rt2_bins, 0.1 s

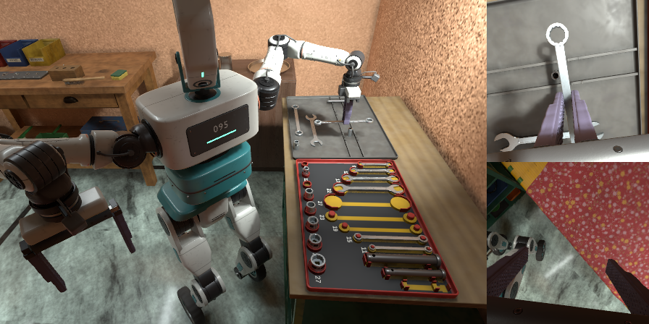R 299 -411 258, 0 0 -100, 0 -100 0, 128. L 121 631 97, 1 3 -100, 76 -65 -1, 13. Base. Camera 773 -359 787, -64 44 -63, 60 80 -5

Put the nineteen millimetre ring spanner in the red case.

0 128 128 128 128 128 128 0 144 115 128 127 128 126 255 128 128 128
